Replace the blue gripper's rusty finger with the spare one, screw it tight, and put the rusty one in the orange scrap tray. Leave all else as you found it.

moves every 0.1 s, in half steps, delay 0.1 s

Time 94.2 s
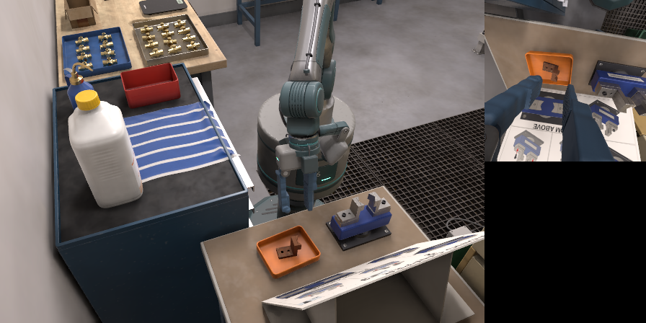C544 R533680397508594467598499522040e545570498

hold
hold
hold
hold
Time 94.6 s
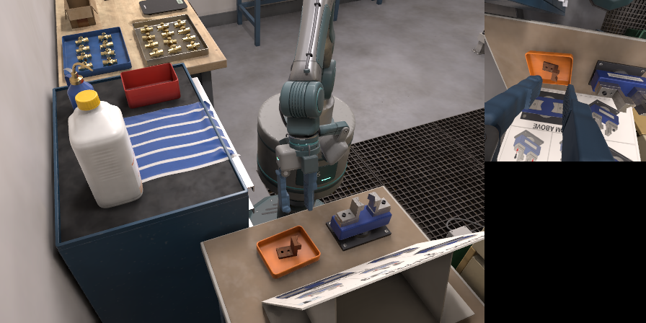C544 R533680397508594467598499522040e545570498

hold
hold
hold
hold
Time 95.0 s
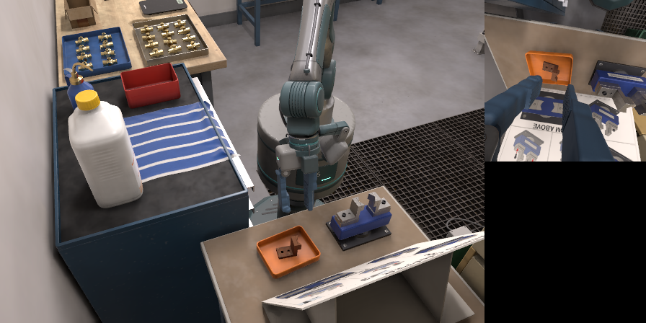C544 R533680397508594467598499522040e545570498

done
